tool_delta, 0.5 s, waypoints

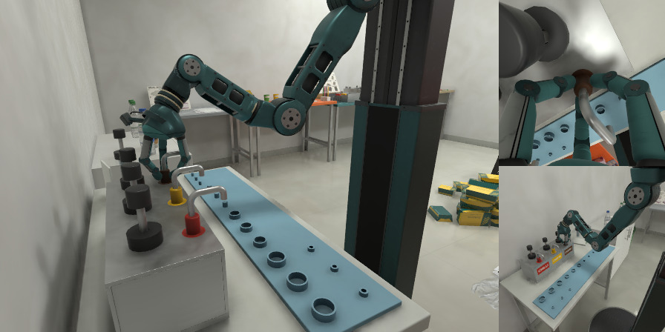R -209 222 647, -11 99 3, 63 4 77, 21, tips 0 -18 151, 18 11 152, -15 9 150. Base. Camera 376, -1 31 95, 100 4 0

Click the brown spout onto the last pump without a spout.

R500500501500500500546t500476501i518510500m480512502 B500500500
